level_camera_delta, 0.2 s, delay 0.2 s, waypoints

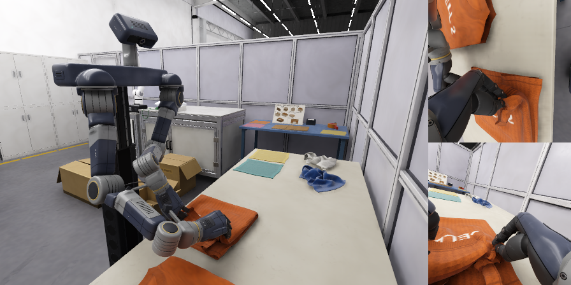R 24 481 685, 32 74 60, 78 -56 27, 0, tips 9 39 123, 21 45 124, 5 53 128, -12 48 122, -28 49 109. L -130 481 747, 31 75 58, -38 -46 80, 0, tips 13 -42 124, 23 -54 127, 3 -45 123, -12 -47 122, -28 -49 109. Base. Camera 1346, 0 25 97, 100 -1 0

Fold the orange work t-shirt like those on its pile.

R505481508499500500500t510534482i498482490m500485491r500500500l500500500 L506479508499500500500t508464479i496526488m501505498l500499501 B500500500
